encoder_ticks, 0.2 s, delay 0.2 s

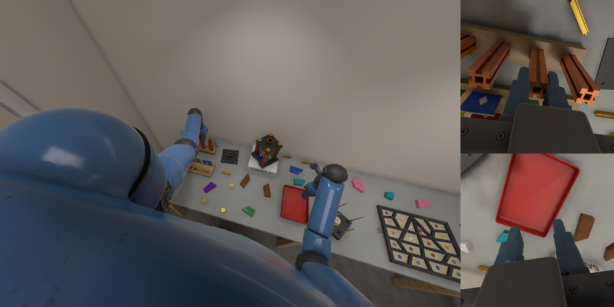R joints -7 13 100 0 -113 140, 500 -163 216, 0 0 -100, -73 69 0, 39. L joints 34 42 38 1 -77 -20, 566 542 133, 5 1 -100, 25 -97 0, 22. Torso joints 831. Base. Camera 92 36 945, 48 28 -83, 51 -86 0
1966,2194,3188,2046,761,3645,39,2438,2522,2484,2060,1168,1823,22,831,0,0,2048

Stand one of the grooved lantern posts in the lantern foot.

1967,2193,3190,2046,760,3644,39,2431,2432,2792,2060,951,1826,0,831,0,0,2048
